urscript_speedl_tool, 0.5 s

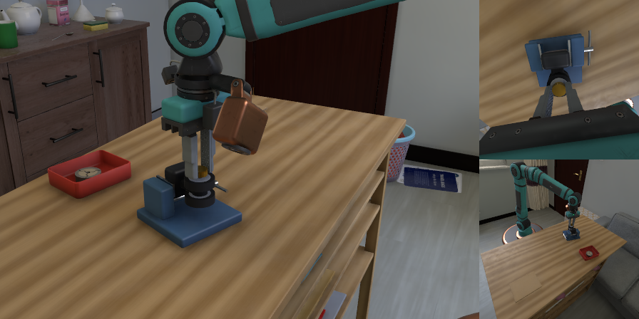R -60 355 771, -1 100 0, 66 0 76, 25. Camera 1246, 0 40 91, 100 -1 0

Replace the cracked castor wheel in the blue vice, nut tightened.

speedl(in_tool([0.002, 0.000, 0.000, -0.01, 0.00, 1.64]), a=5)
rq_move(254)
